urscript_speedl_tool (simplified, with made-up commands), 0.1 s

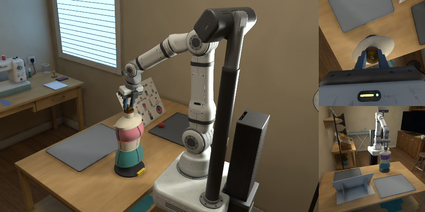R -135 595 1273, -16 96 21, 79 0 61, 29. Base. Camera 977, 2 42 91, 100 -4 0

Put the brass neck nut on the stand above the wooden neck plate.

speedl(in_tool([-0.006, 0.004, -0.001, -0.40, 0.00, 1.43]), a=5)
rq_move(255)
set_base([0.000, 0.000, 0.00])
